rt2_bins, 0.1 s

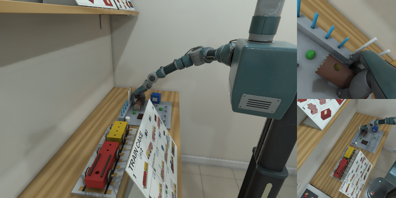R 627 -386 36, -3 0 -100, 98 20 -3, 45, tips 15 14 125, 24 74 125, 6 75 125, -10 41 62, -22 39 56. Base. Camera 191 674 615, 29 -86 -43, -94 -33 3

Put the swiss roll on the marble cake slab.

0 127 135 136 128 128 128 174 128 128 128 128 128 128 128 128 128 128 128 128 128 128 128 128 128 128
